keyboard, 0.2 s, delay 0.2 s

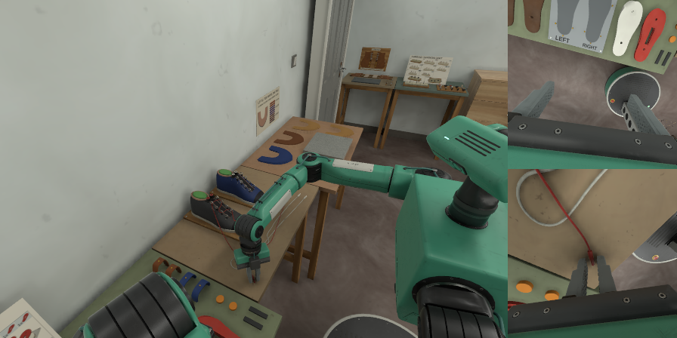R -15 798 544, 5 98 -17, 96 0 28, 15. L -102 450 117, 0 100 0, 41 0 91, 110. Base. Camera 817, -1 54 84, 100 2 0

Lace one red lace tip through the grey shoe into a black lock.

R> a3 r2 w7 k12 l4
